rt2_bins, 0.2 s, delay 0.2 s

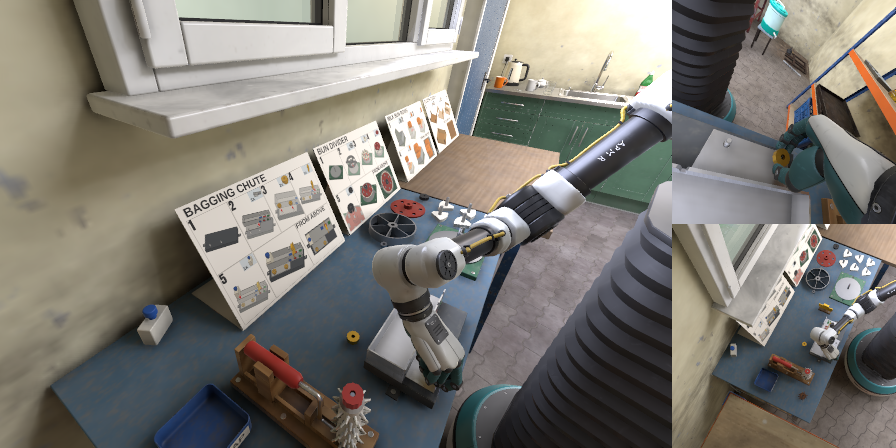R 431 -315 49, 0 -1 -100, 1 100 -1, 20, tips 15 31 123, 24 66 125, 6 67 125, -10 40 65, -21 39 59. Base. Camera 798 -217 586, -59 -59 -55, -73 69 4

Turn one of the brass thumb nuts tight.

0 128 128 128 128 127 50 247 127 126 130 129 128 129 128 128 128 128 128 126 129 128 127 128 128 128
